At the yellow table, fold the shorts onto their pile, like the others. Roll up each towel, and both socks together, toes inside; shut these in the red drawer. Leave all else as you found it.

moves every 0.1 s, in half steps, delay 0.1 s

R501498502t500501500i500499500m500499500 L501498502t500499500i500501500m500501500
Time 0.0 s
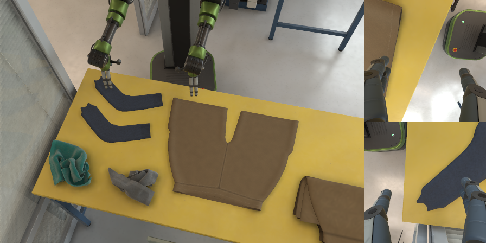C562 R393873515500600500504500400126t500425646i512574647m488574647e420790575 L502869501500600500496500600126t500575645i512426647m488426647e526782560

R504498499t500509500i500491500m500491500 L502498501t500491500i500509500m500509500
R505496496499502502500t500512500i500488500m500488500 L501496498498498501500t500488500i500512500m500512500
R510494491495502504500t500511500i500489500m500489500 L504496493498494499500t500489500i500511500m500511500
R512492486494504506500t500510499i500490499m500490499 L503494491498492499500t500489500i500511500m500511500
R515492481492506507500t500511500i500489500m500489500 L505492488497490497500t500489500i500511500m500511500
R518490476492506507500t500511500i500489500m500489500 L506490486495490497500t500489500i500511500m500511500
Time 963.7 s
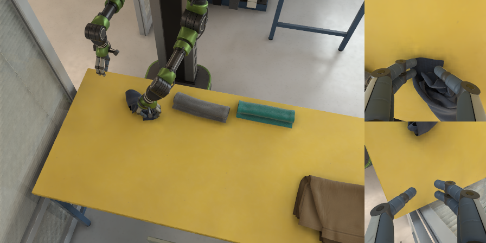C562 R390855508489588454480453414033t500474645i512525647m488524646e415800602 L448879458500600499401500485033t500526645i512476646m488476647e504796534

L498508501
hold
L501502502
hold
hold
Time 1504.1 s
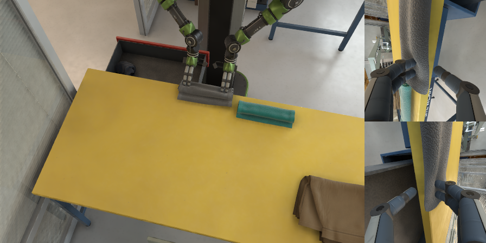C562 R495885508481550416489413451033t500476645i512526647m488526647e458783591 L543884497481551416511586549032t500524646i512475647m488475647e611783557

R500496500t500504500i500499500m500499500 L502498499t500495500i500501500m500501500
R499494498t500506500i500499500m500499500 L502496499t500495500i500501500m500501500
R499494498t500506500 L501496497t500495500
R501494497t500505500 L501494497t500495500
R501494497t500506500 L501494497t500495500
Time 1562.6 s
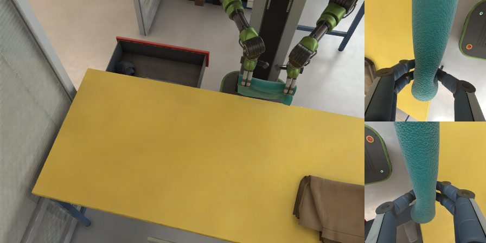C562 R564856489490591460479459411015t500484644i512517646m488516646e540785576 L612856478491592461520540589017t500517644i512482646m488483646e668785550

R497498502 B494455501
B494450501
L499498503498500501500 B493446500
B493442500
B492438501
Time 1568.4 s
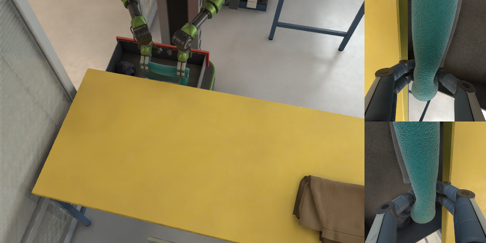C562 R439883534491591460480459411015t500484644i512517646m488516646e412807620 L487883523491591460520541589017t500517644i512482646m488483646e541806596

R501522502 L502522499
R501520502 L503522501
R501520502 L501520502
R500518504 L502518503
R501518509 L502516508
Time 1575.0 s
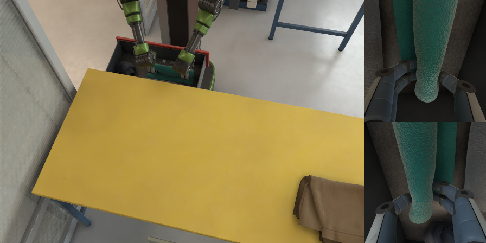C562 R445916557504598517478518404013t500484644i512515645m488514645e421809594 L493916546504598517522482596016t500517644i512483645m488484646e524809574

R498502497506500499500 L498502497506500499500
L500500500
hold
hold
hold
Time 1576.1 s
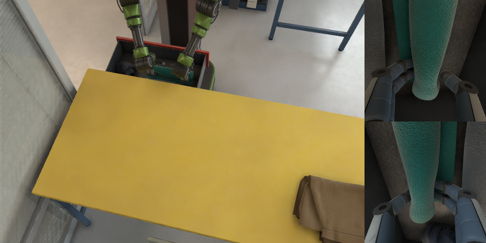C562 R444917555504598519478520405036t500473646i512526648m488526648e422808590 L493917544505598519522480595038t500528646i512472647m488473647e522809571

R499496491486500504500m500512499 L498496492486500504500t500510499i500488499m500488499
R500496493486500504500m500506499 L499496494486500504500i500495500
R499496494485500502500m500502500 L498496492486500504500i500498500m500498500
R499496494485500502500 L499496494486500504500
R500496496485500502500 L500496496486500504500
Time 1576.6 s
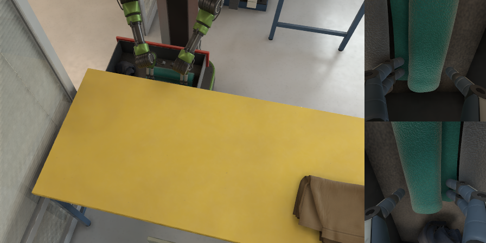C562 R444916553502599510478510403078t500452645i512547647m488548647e421809596 L492916542502600510523490597079t500548646i512453647m488453647e525809576

R500496496484500505500 L500498496484500505500
R500496496484500505500 L500498496483500503500
R500496496483500503500 L499496494482500504500
R499496494483500503500 L500494496483500503500
R498496497483500503500 L498494497484500505500
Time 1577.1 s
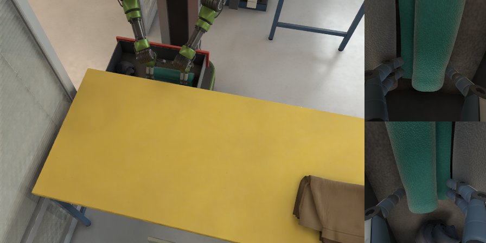C562 R444916552500600497478497403078t500452645i512547647m488548647e419809603 L492916541500600497523503597079t500548646i512453647m488453647e530809582

R498494497484500505500 L498494497484500505500
R499494498486500504500 L499494498486500504500
R500492500488500503500 L500492500488500503500
R500492500 L501492502
R500490504494500501500 L501490502494500501500
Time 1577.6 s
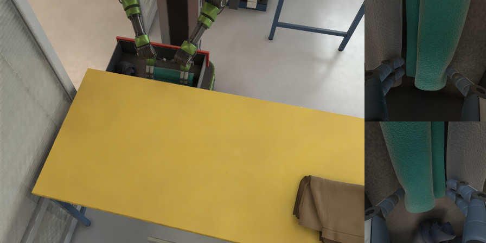C562 R443914551497599487478487403078t500452645i512547647m488547647e417809609 L492914540497599487523513597079t500548646i512453647m488453647e533809587

R502488503 L500488504
R501484506496500500500 L501486506496500500500
R501482506496500500500 L501482506
R500480507 L501480506497500502500
R500480504497500502500 L500478504497500502500
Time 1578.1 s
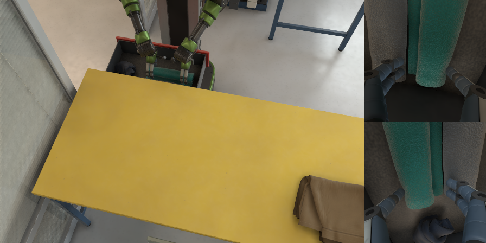C562 R444912551497599484478484404078t500452645i512547647m488548647e415809611 L492912540497599484522516596079t500548646i512453647m488453647e535808589

R500478504497500502500 L501478506496500500500
R500476504496500500500 L500476504496500500500
R502474503496500500500 L500474504496500500500
R502472503494500501500 L502472503494500501500
R500470504494500501500 L502468503
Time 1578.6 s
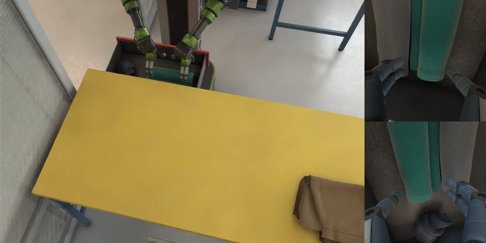C562 R444907552496598481478481404078t500452645i512547647m488548647e413808616 L492907541496598481522519596079t500548646i512453647m488453647e539807593

R500466504494500501500 L502466503494500501500
R500464504494500501500 L500466504494500501500
R500466504 L499468503
R501472502496500500500 L501472502497500502500
R500482500 L500482500
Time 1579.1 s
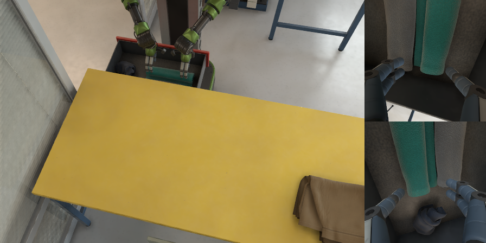C562 R444900552495597477478477405078t500452645i512547647m488548647e411807621 L492900541495597477522523595079t500548646i512453647m488453647e543806597

L500490500
hold
hold
hold
R501502502498500501500t500504500i500496500m500496500 L501502502497500499500t500496500i500504500m500504500
R502506503t500512500i500488500m500488500 L502506503t500488500i500512500m500512500
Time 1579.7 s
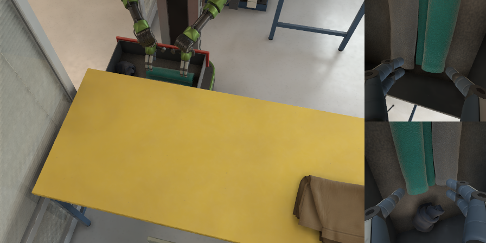C562 R444898552495597477478476405078t500452645i512547647m488548647e410807621 L492898541494597477522524595079t500548646i512453647m488453647e543806597

R500510504497500502500t500512500i500488500 L500510504496500500500t500488500i500512500m500512500
R500514504t500512500i500488500m500488500 L500514504t500488500i500512500m500512500
R501516506496500500500t500512500i500488500m500488500 L500516504496500500500t500488500i500512500m500512500
R501516506496500500500t500502500i500498500m500498500 L501516506496500500500t500497500i500502500m500502500
R501516506496500500500t500506499i500495499m500495499 L501516506496498500500t500494499i500505499m500505499
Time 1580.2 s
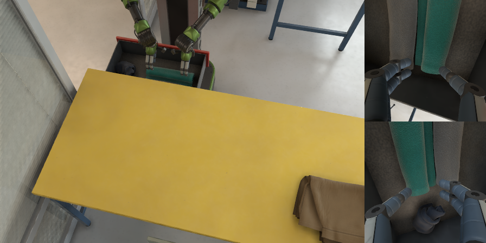C562 R444901553494596474479474406044t500469646i512530647m488531647e410807622 L492901542494596474522527594045t500531646i512469647m488469647e544806597

R500516504497500502500t500501500i500499500m500499500 L501516506496498500500t500499500i500501500m500501500
R502516503497500502500t500505499i500496499m500496499 L501516502497500502500t500496499i500503499m500504499
R501516502t500502500i500498500m500497500 L501518502497500502500t500498500i500502500m500503500
R501516502497500499500i500499500m500498500 L501518502i500501500m500501500
R500516500497500499500t500504500i500497500m500496500 L500518500497500499500t500495499i500503500m500503500
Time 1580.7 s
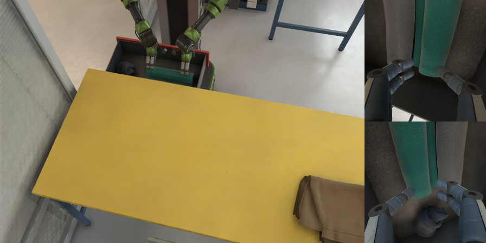C562 R444904554493596472479471407038t500472645i512528646m488528646e409807621 L492904543494596472521529593039t500528645i512471646m488472646e545806597

R500518500t500501500i500500501m500499500 L500518500497500499500t500500501i500500501m500500501
R500518500497500502500t500504500i500497500m500497500 L500518500t500497500i500502500m500503500
R500518500t500498500i500500501m500500501 L500516500498500501500t500502500m500501500
R500516500 L500514500t500501500
R500512500m500501500 L500512500498500501500i500501500
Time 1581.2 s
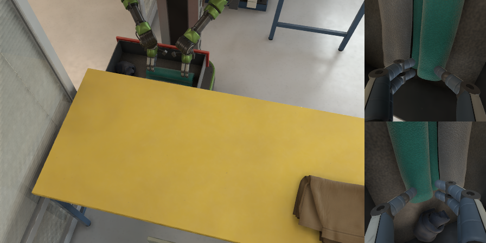C562 R444908554493595470479469407033t500475645i512526647m488525646e410807620 L492908542494595470521531593034t500525645i512473646m488474647e544806596

R499508498 L499508498
R498504497i500500499 L497506495
R498502492 L498502492
R497502488 L497502488
R495502484 L497500483
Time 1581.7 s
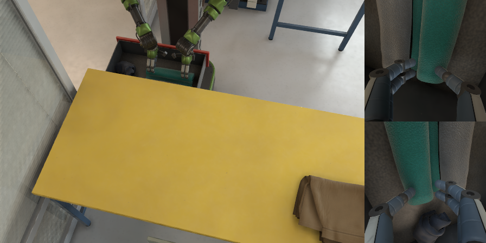C562 R444909553492595470479469407036t500473645i512526646m488526647e410807619 L492910542494595469521531593036t500527645i512474646m488475646e543806595

R496500482 L496500482
R495500480 L495500480
R495500480 L495500480
R495502480 L495500480
R495500480 L495500480
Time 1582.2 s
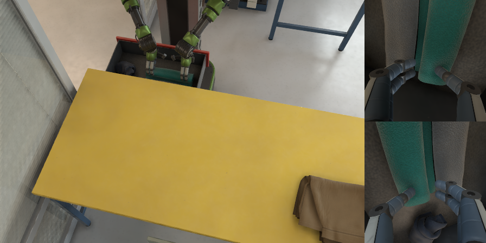C562 R443910549493595470479469407036t500473645i512526646m488526647e412808617 L491910538494595469521531593036t500527645i512474646m488475646e540807594

R496500482 L496500482
R497500483 L496500482
R497500483 L497502483
R497500483 L497502483
R494500483 L495500484
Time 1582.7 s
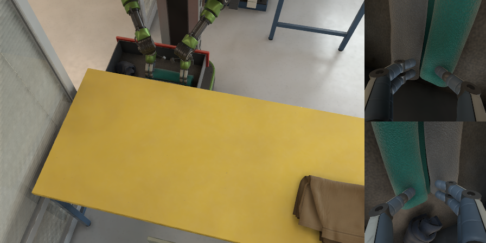C562 R442910545493595470479469407036t500473645i512526646m488526647e414808614 L490910534494595469521531593036t500527645i512474646m488475646e538808591

R494500483 L495500484
R495500484 L495500484
R497500483 L497500483
R497500483t500500501 L497500483
R496500486 L496500486
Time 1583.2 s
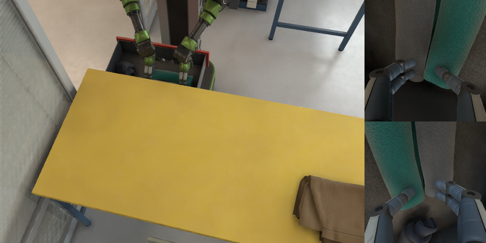C562 R441910541493595470479469407036t500473645i512526646m488526647e416809611 L489910530494595469521531593036t500527645i512474646m488475646e535808589

R498500489 L497500488
R499500494
hold
hold
hold
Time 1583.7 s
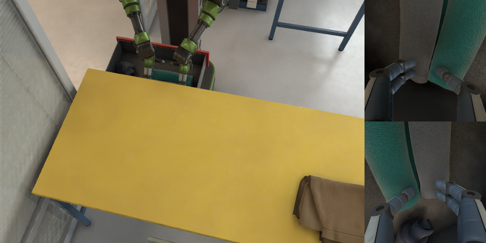C562 R441910539493595470479469407036t500472646i512526646m488526647e416809610 L489910528494595469521531593036t500527645i512474646m488475646e534809588

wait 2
R498500497499500498500 L498498497
R498500492 L496498490
R497500488 L494498487501502502500
R497498488 L495500489
R496498490 L498498492
R498496497 L500496496
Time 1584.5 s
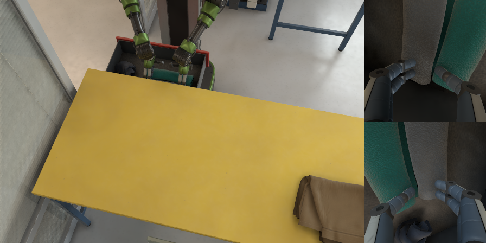C562 R440910537493595470479469407036t500473646i512526646m488526647e417809609 L488910526493595470522531593036t500527645i512474646m488475646e533809586

R500494500 L499492498
R501490502497500499500 L500490500
R501486502 L501486502498500501500
R499484503 L502484503
R501480502 L500480504
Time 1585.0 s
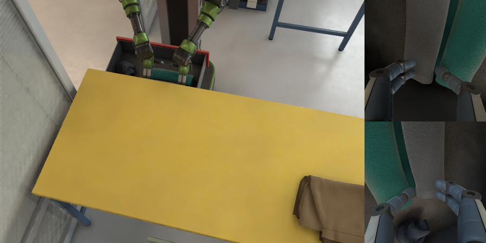C562 R440909536494595469479468408036t500473646i512526646m488526647e417809610 L488909525492595470522531593036t500527645i512474646m488475646e533809587

R499478503498500501500 L500478504497500499500
R501478502 L499478503
R499480503 L501480502
R501486502 L501486502
hold
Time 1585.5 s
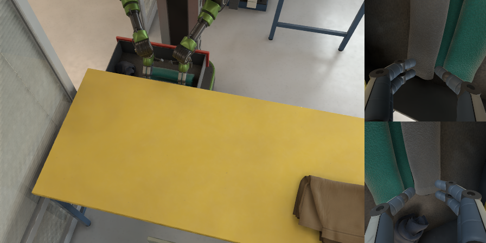C562 R440905536493595468479468408036t500473646i512526646m488526647e416809612 L488905525493595469522532592036t500527645i512474646m488475646e535808589

hold
hold
R499494503498500501500 L499496503498500501500
R499488506 L500494504
R497482511497500502500 L500490507
R495478515496500500500 L501486509498500501500
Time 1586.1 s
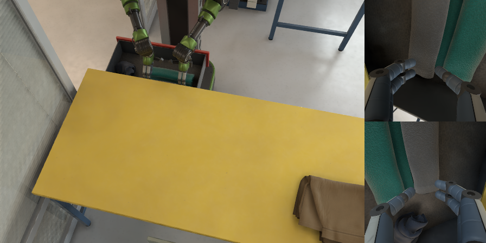C562 R440903537493594468479467408036t500473646i512526646m488526647e415809613 L488904526492594468521533592036t500527645i512474646m488475646e535808590

R494472518494500501500 L502482511496500500500
R493466519494502501500 L501480513
R489462523494502501500 L502476515496500500500
R487458524492500502500 L502474518496500500500
R483458527492500502500 L503472520494500501500
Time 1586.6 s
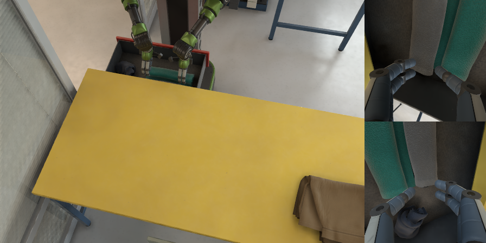C562 R439897540492593464479463409036t500473646i512526646m488526647e413807620 L488900528492594466521535591036t500527645i512474646m488475646e538807593

R482460525 L503472520
R481462523494500501500 L504474521495500503500
R479464523494500501500 L503474520495500503500
R476466522495500503500 L502474522494498501500
R473466521495500503500 L501474521
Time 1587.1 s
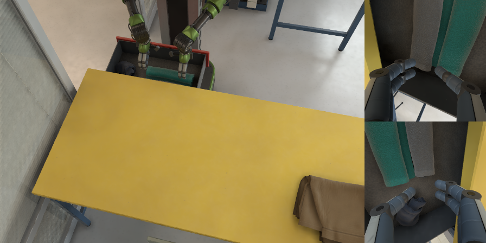C562 R434888545491591460479459411036t500473646i512526646m488526647e410804631 L489894532491592462521539590036t500527645i512474646m488475646e544805598

R472468519495500503500 L502474522496500500500
R470468523494500501500 L502476522494500501500
R469468522 L505476523
R467470523496500500500 L502476522494500501500
R464470522495500503500 L503476524
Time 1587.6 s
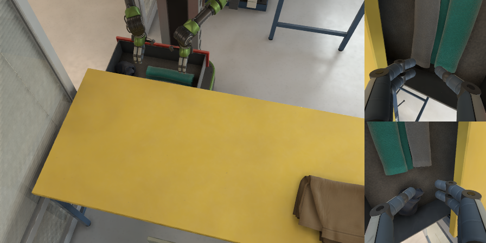C562 R428882549490589456480455413036t500473646i512526646m488526647e410801640 L489889536491591459520542588036t500527645i512474646m488475646e550803601

R462472523 L503478524497500502500
R460474522497500502500 L503478524497500502500
R457474522496500500500 L503478524495500503500
R457476522 L501478525494500501500
R454476521497502502500 L501478525
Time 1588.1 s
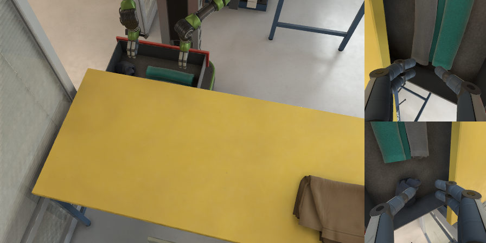C562 R419876554490588454480453414036t500473646i512526646m488526647e417797648 L490884541490589456519546587036t500527645i512474646m488475646e557801602

R453476519497500502500 L501478525496500500500
R450480521497500502500 L501480525496500500500
R450482519 L503482524
R455486518 L502484522497500502500
R459488513498502501500 L503486520497500502500
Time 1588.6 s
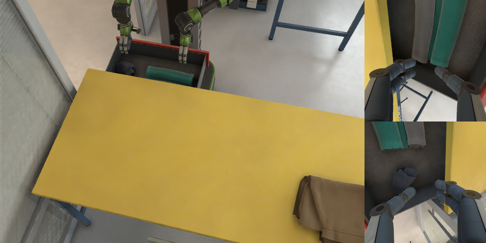C562 R410872557489587452480451415036t500473646i512526646m488526647e428795652 L490880546490588453519548585036t500527645i512474646m488475646e563799600

R467490511 L501488516
R476492507498500501500 L498490513
R484496505 L500494512
R489498502 L500496507
hold
